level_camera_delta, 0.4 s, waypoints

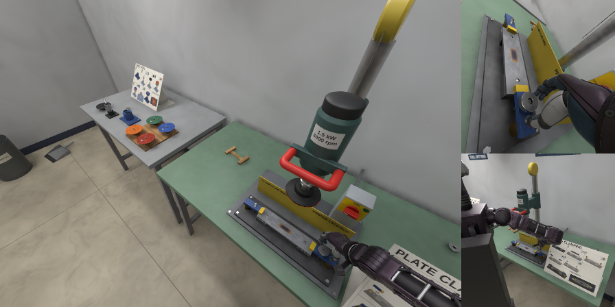R 344 702 239, 1 100 0, -13 0 99, 40, tips 13 13 104, 20 66 105, 5 66 105, -9 34 54, -18 33 49. Base. Camera 789, 0 69 73, 100 0 0

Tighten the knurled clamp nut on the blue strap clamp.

R481500516500500501501t500500500i500500500m500501500r500500502l500501500 B500500500
